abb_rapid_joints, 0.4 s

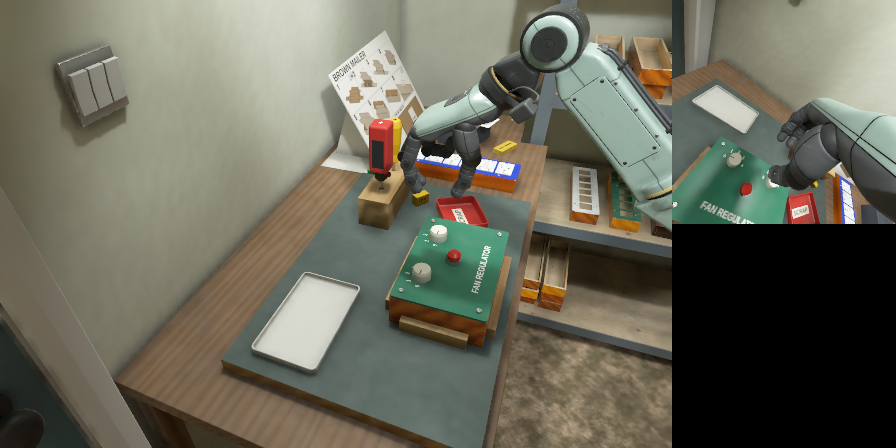R joints -35 15 118 5 -95 -7, 513 343 248, 1 0 -100, 72 69 0, 44, tips 20 25 149, 31 87 150, 8 88 150, -13 48 80. Torso joints 742. Base. Camera -31 695 649, 76 -25 -60, -35 -94 -6
MoveAbsJ [-35.1,15.4,117.6,4.7,-95.5,-6.7], vmax, fine, tool0;
g_MoveTo 43.7;
Set_thumb [19.6,24.9,148.8];
Set_index [30.5,87.5,149.9];
Set_middle [8.1,87.8,149.8];
Set_ring [-13.1,48.4,79.9];
Set_torso [742.5];
Set_base [0.0,0.0,0.0];

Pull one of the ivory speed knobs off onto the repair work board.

MoveAbsJ [-40.3,14.1,118.7,4.1,-96.2,-4.8], vmax, fine, tool0;
Set_thumb [19.7,24.6,148.8];
Set_index [30.7,86.8,150.1];
Set_middle [8.1,87.3,149.8];
Set_ring [-13.1,48.4,80.0];
Set_base [29.3,-0.7,-3.0];
